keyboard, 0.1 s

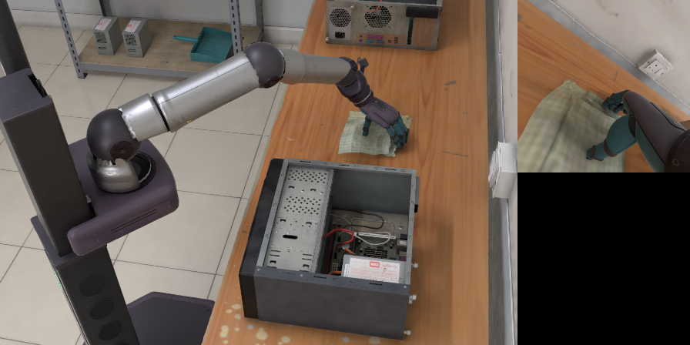R 265 1238 1417, 2 100 2, 93 -1 -37, 88, tips 15 -4 124, 21 98 125, 4 99 125, -13 99 122, -28 99 105. Camera 1252, -5 69 72, 100 7 0

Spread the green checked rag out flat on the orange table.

> d1 f1 z8 thumb 0 -1 -1
